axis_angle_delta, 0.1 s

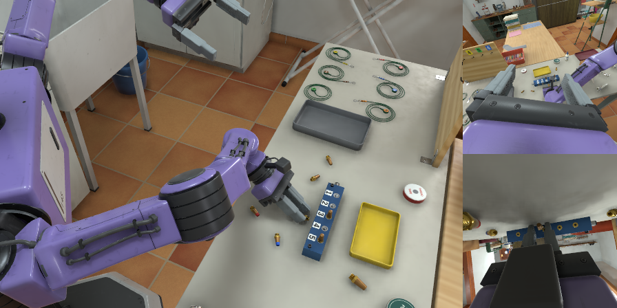R 617 -123 18, 55 -58 -60, 73 69 0, 20. L 492 61 393, 61 -73 -32, -79 -52 -32, 94. Camera 291 -603 786, 21 66 -72, 96 -29 1

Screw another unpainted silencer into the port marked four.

right position: 0.0 0.0 -0.2; rotation: 0.37 0.78 0.50 0.1; gripper: 1.3
left position: 0.1 0.0 0.0; rotation: 0.10 0.47 0.88 0.1
